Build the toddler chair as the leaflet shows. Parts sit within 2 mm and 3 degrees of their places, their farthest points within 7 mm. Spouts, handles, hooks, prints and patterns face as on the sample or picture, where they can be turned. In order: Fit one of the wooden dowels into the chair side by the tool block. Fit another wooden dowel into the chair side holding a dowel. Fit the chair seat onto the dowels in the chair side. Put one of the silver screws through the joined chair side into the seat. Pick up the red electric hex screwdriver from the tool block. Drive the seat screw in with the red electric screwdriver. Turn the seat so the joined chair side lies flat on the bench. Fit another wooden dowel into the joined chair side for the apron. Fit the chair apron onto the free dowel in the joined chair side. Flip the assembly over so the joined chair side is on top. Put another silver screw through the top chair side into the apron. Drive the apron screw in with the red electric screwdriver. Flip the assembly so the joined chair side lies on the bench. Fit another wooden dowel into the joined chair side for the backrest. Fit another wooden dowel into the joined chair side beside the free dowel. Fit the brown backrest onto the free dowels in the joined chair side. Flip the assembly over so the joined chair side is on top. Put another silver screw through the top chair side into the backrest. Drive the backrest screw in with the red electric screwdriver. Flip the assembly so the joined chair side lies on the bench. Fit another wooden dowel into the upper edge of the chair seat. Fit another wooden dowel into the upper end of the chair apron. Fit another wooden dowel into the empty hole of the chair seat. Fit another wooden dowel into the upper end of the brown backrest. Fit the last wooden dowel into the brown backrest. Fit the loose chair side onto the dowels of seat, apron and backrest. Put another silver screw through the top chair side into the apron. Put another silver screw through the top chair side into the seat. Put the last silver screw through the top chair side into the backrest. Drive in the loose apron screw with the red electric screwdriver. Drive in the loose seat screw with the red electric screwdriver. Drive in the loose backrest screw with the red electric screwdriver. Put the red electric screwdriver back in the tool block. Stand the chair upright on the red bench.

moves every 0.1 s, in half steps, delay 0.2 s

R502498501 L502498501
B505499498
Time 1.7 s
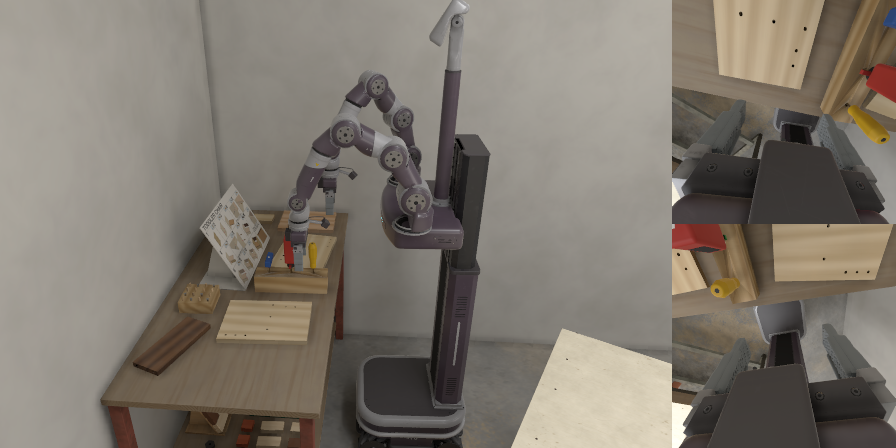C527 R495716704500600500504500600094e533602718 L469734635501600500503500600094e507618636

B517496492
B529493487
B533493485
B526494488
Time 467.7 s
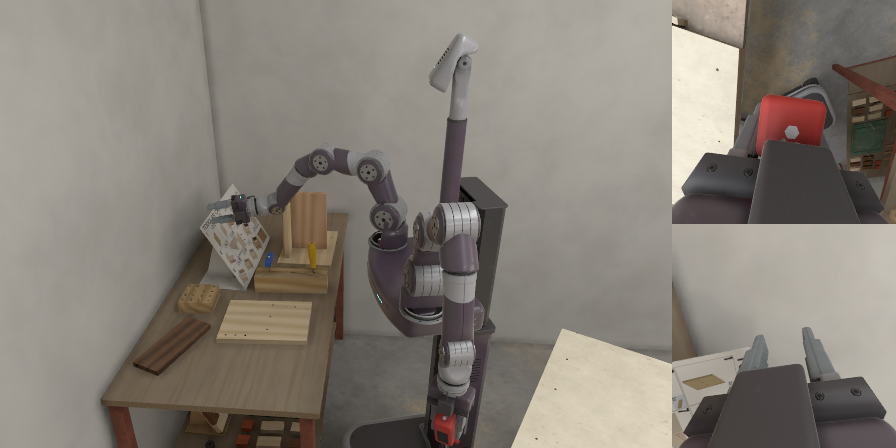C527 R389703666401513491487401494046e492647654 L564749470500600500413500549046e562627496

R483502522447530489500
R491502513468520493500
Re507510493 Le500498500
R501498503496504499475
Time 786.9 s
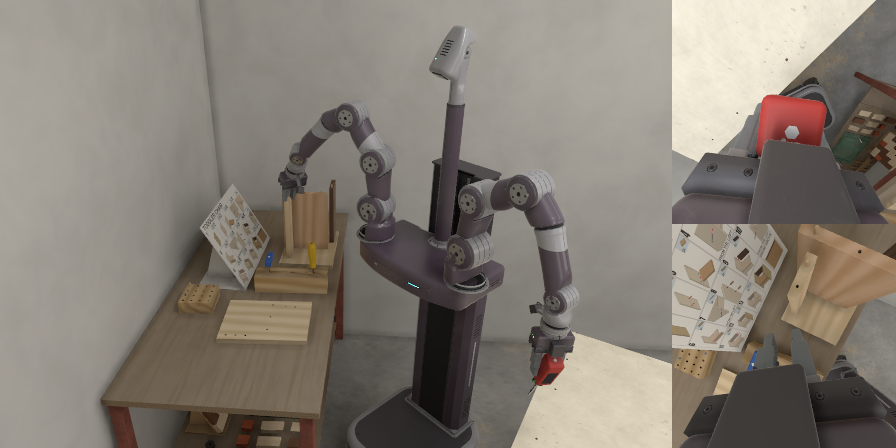C527 R451708708474589538585502553021e512614659 L636745514500600500400500498046e617627542

R405500430501472503500
R405500430501472503500
R405500430501472503500
R405500430501474503500
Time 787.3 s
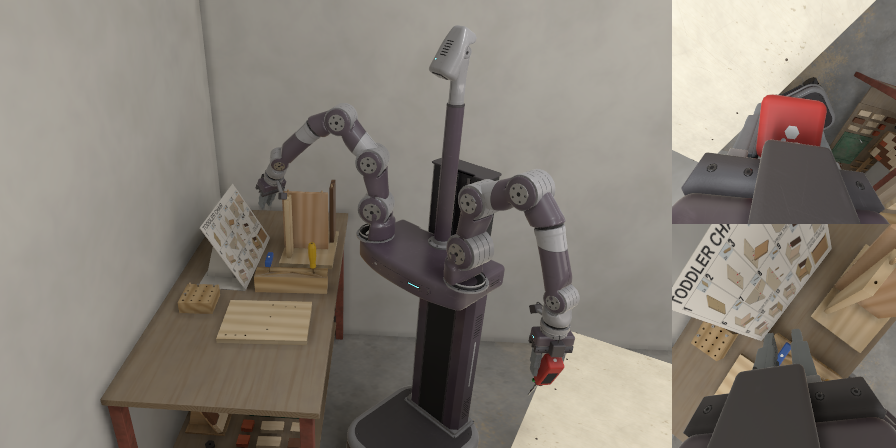C527 R431708693467588533573501568021e502616657 L636745514500600500400500498046e617627542

R408504432501474503500
R409510435501474503500
R409524442501476503500
R411538450501478503500
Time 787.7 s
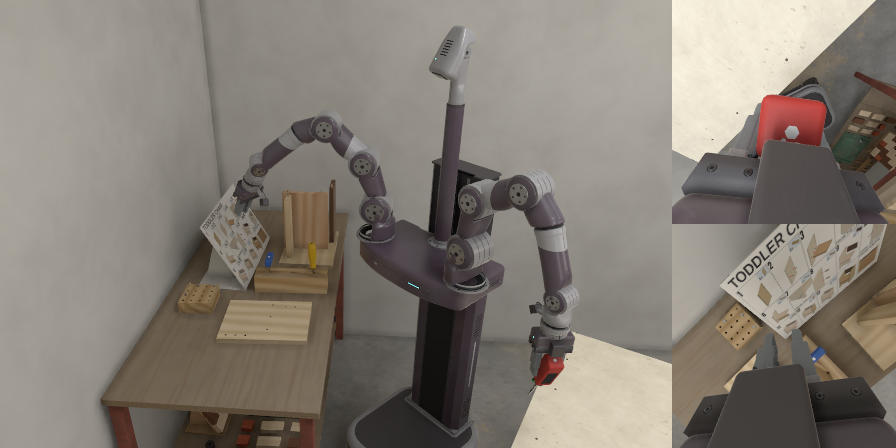C527 R411709678461588528559501581021e491621653 L636745514500600500400500498046e617627542

R412552459501480503500
R415562465501480503500
R417570469501482503500
R422574472501484503500
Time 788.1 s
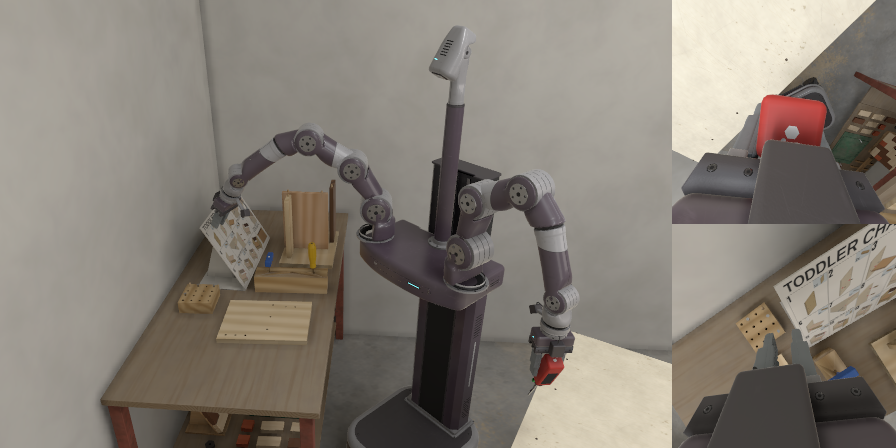C527 R392717667457587522545500589021e477632651 L636745514500600500400500498046e617627542

R430578480501486503500
R437584487501488503500
R448592499501492503500
R456596509501494503500
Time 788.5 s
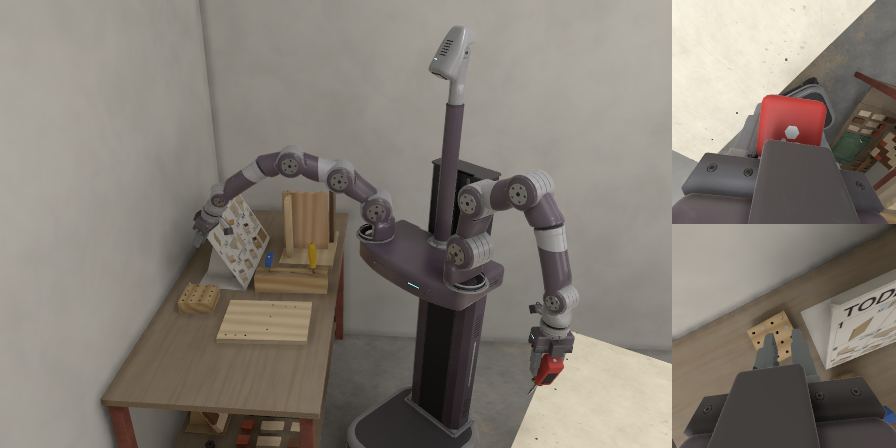C527 R375733661454587517534500594021e463651649 L636745514500600500400500498046e617627542

R466588516
R474576514
R483554511
R490534508
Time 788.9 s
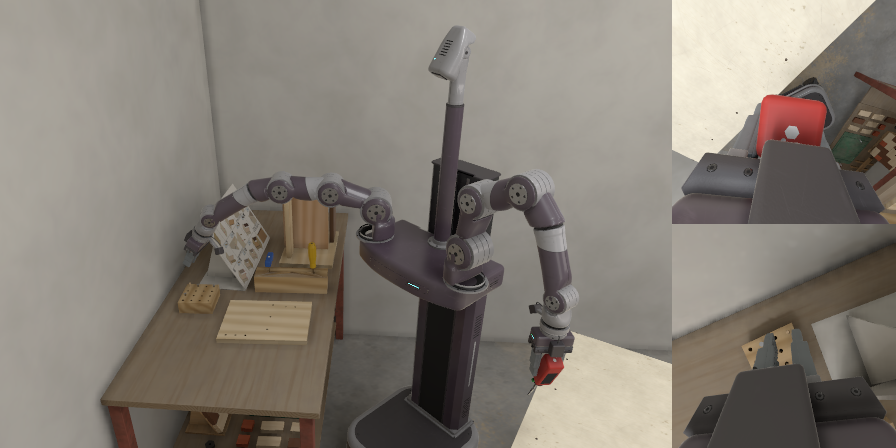C527 R365753662453587515530499595021e455674651 L636745514500600500400500498046e617627542

R495514504
hold
hold
hold
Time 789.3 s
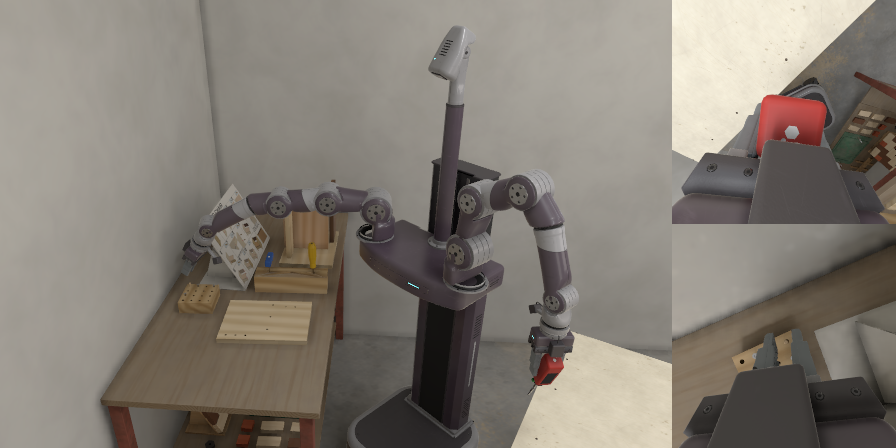C527 R362761664453587515530499596021e453685651 L636745514500600500400500498046e617627542

hold
R503498502
hold
hold
hold
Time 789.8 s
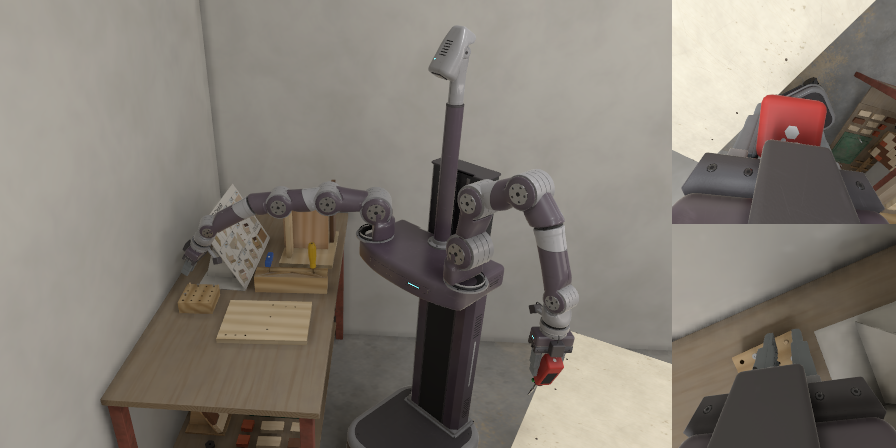C527 R362761664452587515530500595021e453685652 L636745514500600500400500498046e617627542

R502504501
R502512501
R500522500
R499530497
R499536497499500502500
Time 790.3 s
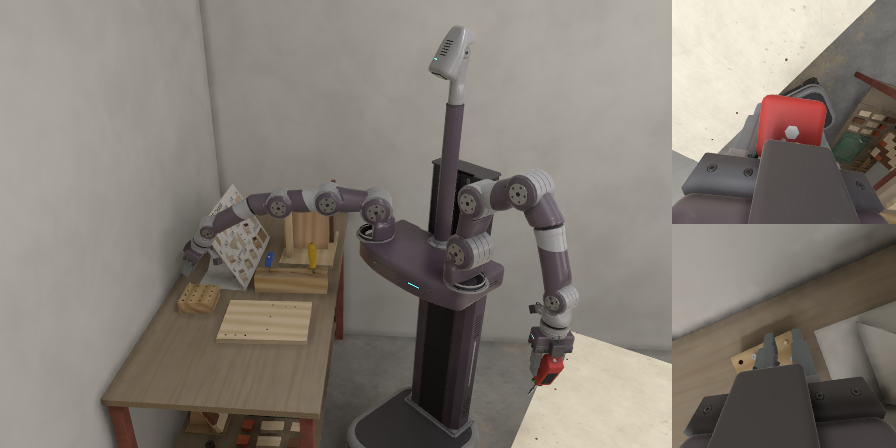C527 R362763664452587515530500595021e453686652 L636745514500600500400500498046e617627542

R500536500
R502528501
R502520501
R500514500
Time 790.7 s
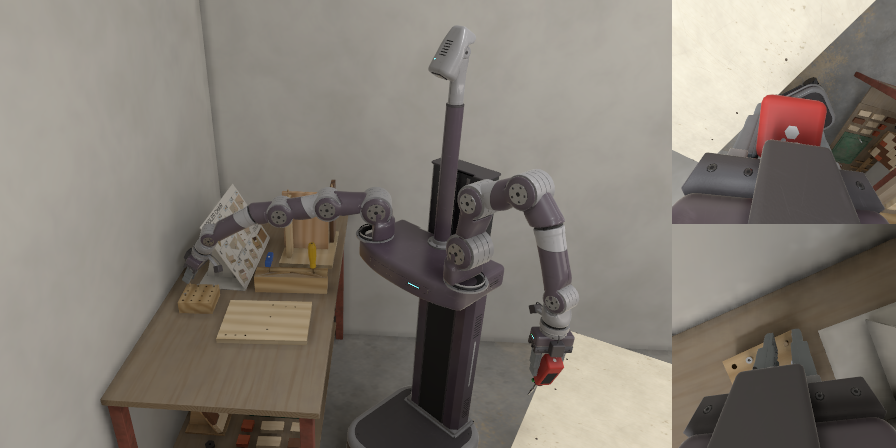C527 R362770664452587515530500595021e454695651 L636745514500600500400500498046e617627542

R500508500
hold
hold
hold
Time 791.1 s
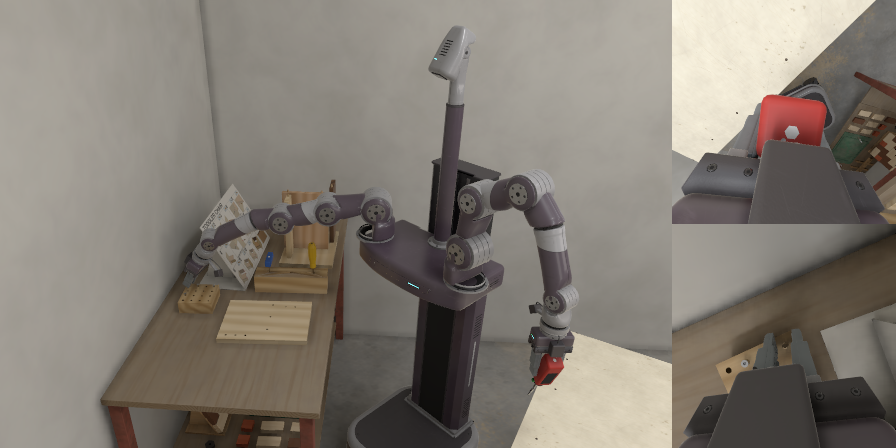C527 R362774664452587515530500595021e454700651 L636745514500600500400500498046e617627542

R502498501500500500479
hold
hold
hold
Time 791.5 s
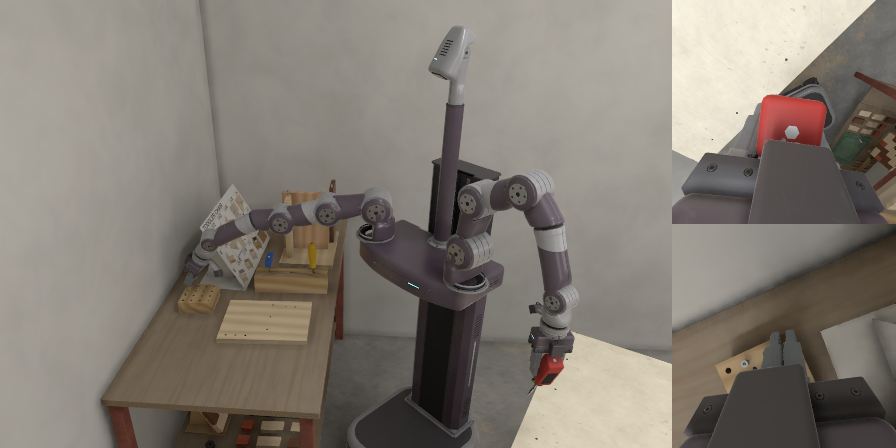C527 R362774664452587515530500595007e454701651 L636745514500600500400500498046e617627542

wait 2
R502492501
R502482501
R501462498
R501444496
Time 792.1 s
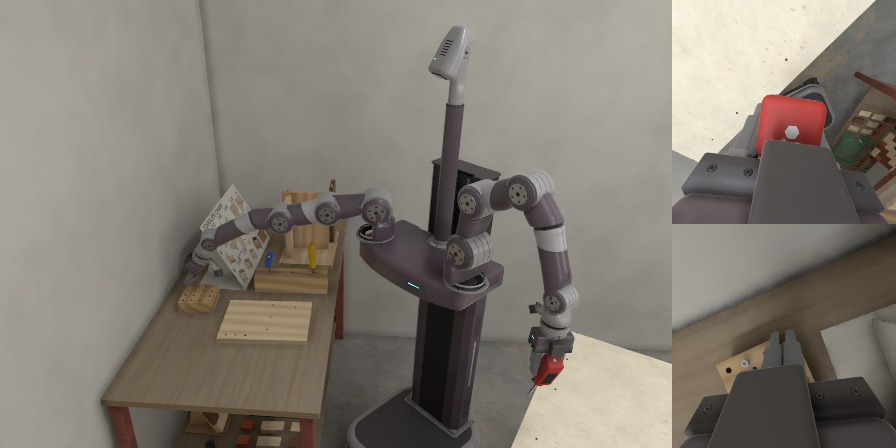C527 R362774664452587515530500595006e454700651 L636745514500600500400500498046e617627542

R499422490
R499406483
R498394477
R499390476
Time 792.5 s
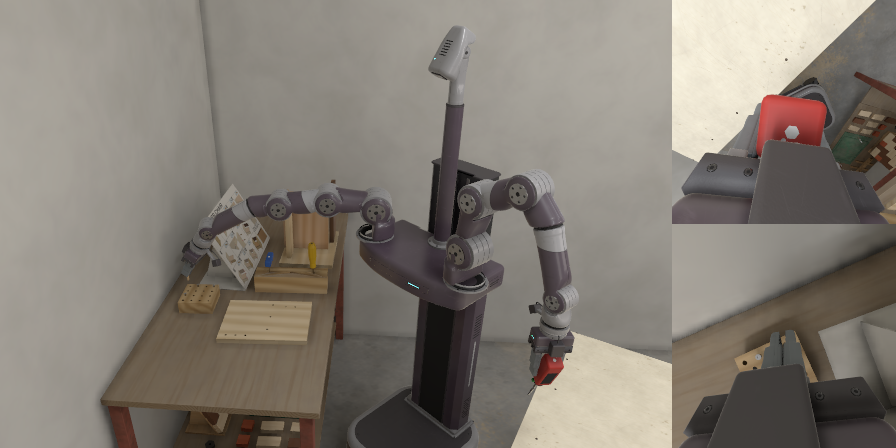C527 R361760662452586515530500595006e453687651 L636745514500600500400500498046e617627542

R508390481500504500500
R520394492498508499500
R533398508499512497500
R546400521501516498500
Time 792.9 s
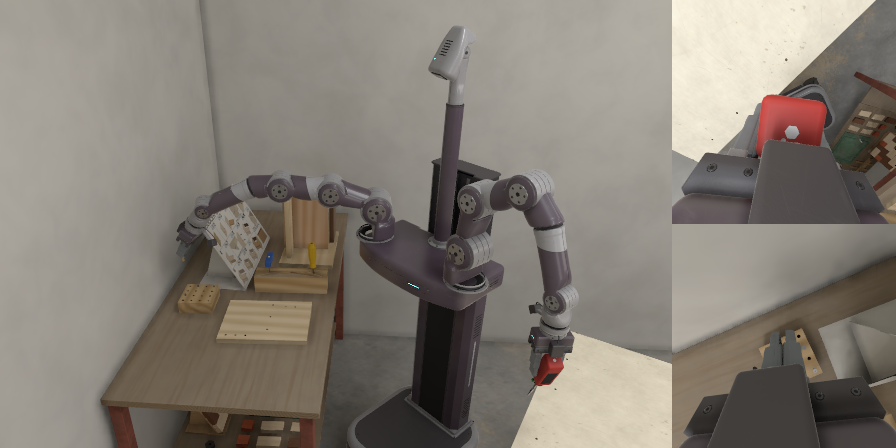C527 R362737657452586516532500595006e455669648 L636745514500600500400500498046e617627542

R557404530500518500500
R563408535498518499500
R568424545499520497500
R571442556501522498500
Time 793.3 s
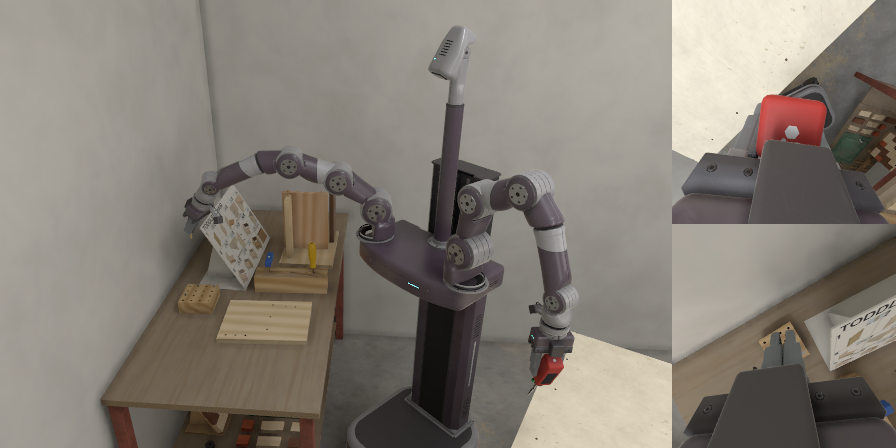C527 R372715662453586521542501591006e463648648 L636745514500600500400500498046e617627542

R573460570501520498500
R577476580499520497500
R579488586499520497500
R579492586501520498500
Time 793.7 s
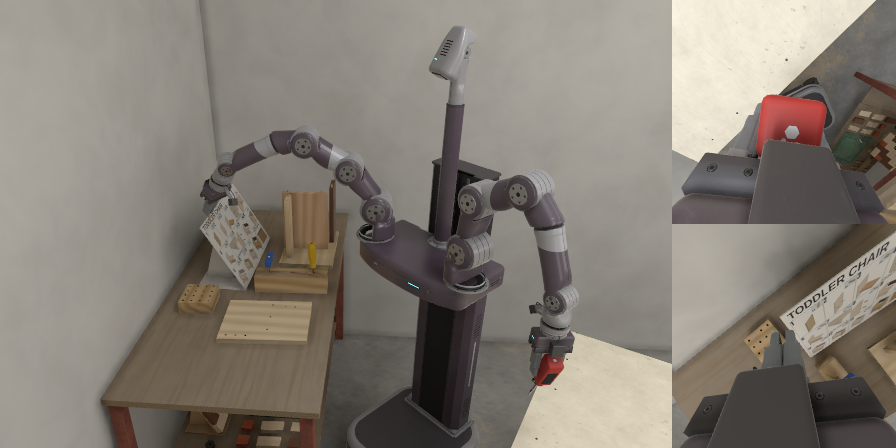C527 R388704675457586527555501584006e475633652 L636746514500600500400500498046e617627542

R581494588501520498500e542464528 Le498498503
R580494589501520498500
R580494589501520498500
R580494589501520498500
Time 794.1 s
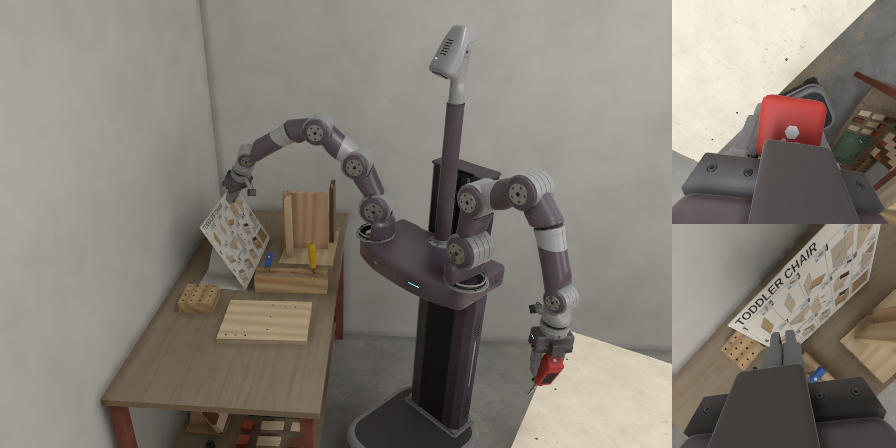C527 R405702693462586533566501575006e486624658 L636745514500600500400500498046e616627543

R580494589500522500500
R580494589500522500500
R580494589501520498500
R579494586501520498500
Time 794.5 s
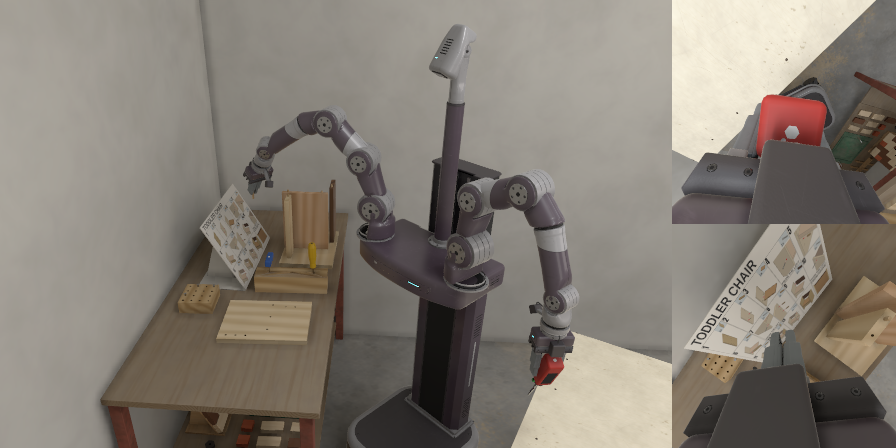C527 R422701712467586538577501564006e495619663 L636746514500600500400500498046e616627543

R581494588501520498500
R580494589501520498500
R580494589501520498500
R581494588501520498500
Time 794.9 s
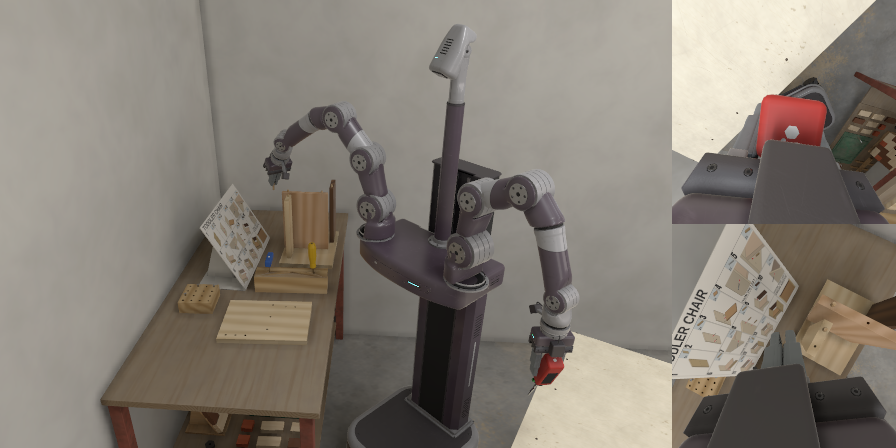C527 R440700731473586542585501553006e502617669 L636745514500600500400500498046e616627543

R581492588501520498500
R581492588501520498500
R579494586501520498500
R579494586501520498500
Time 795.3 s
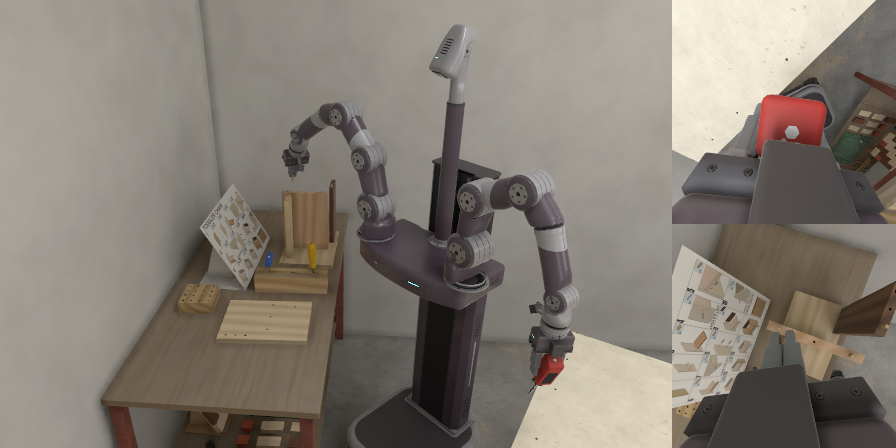C527 R455699747479587545591501541006e508617675 L636745514500600500400500498046e616627543

R581494588501520498500
R582496586500520500500
R584502580502524501500
R586510574501526498500
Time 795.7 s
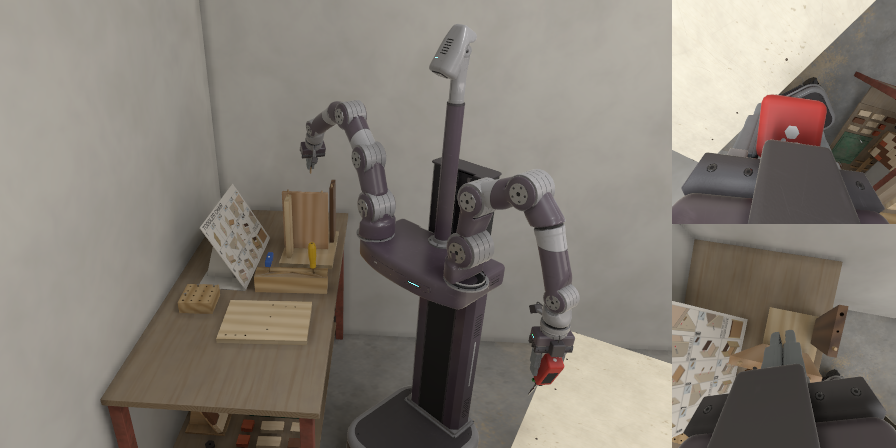C527 R475698768487587548597501526006e512620684 L636745515500600500400500498046e616627543

R583518560501528498500
R572524543501528498500
R550526519503524499500
R527524499501518498500
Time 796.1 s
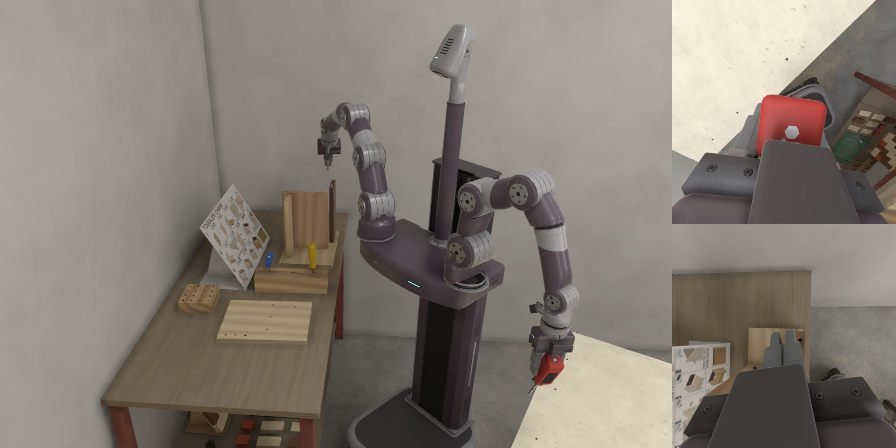C527 R493701783496587549600501507006e516624693 L636745515500600500400500498046e616627543

R507520486501510498500
R495514482
R493508486
hold
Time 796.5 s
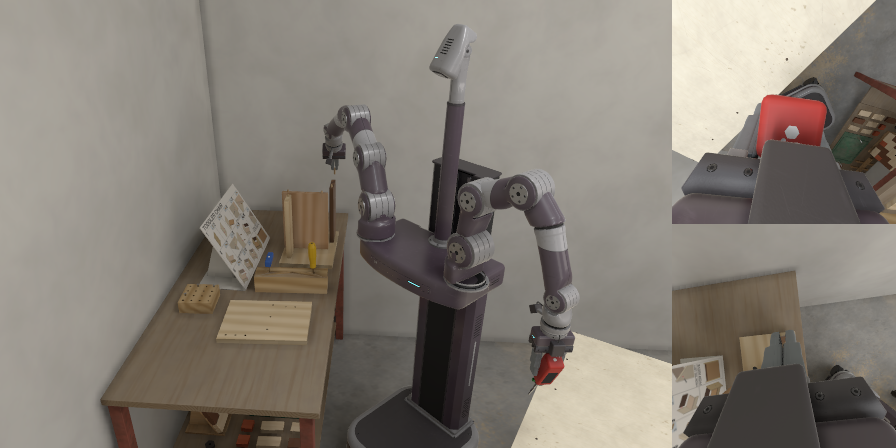C527 R498705783501587550600500496006e517626695 L636745515500600500400500498046e616627543

hold
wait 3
R497498498
hold
hold
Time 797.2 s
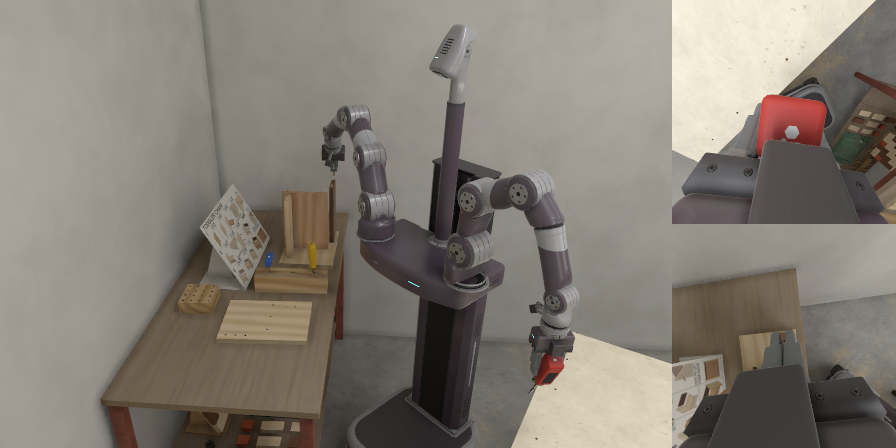C527 R497706781502587550600500496006e516626694 L636745515500600500400500498046e616627543

hold
R498504499498500499500
R497510501496500499500
R496516502494500501500
R497518501494500501500
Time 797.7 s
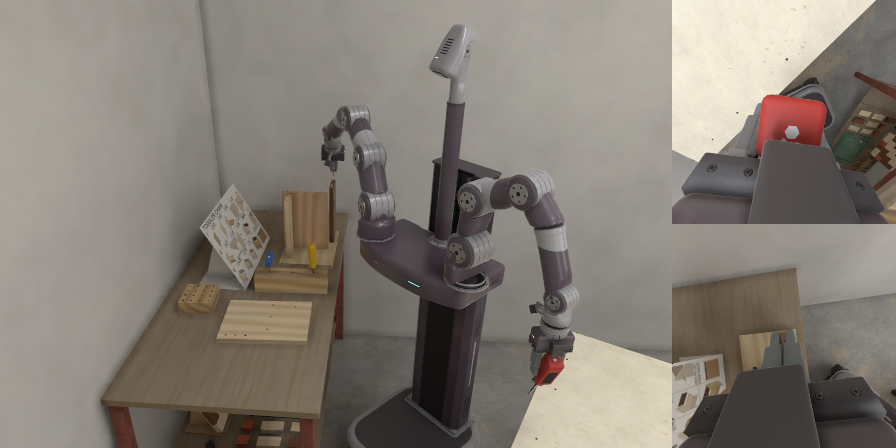C527 R497707781502587550600500496006e516626694 L636745515500600500400500498046e616627543

R498518499494500498500
R497512501
hold
hold
